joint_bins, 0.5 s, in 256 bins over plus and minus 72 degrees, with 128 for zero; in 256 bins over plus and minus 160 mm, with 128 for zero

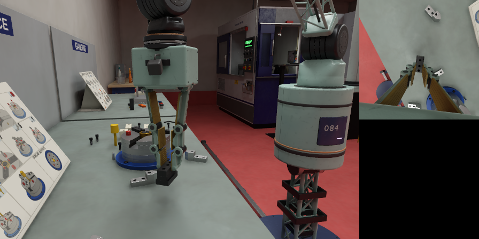R joints 59 47 96 1 36 -30, 461 -702 102, 1 0 -100, -49 -87 -1, 22. Torso joints 219. Camera 978 -755 307, -96 15 -22, 15 99 -1

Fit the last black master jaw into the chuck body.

142 125 125 128 134 114 17 128
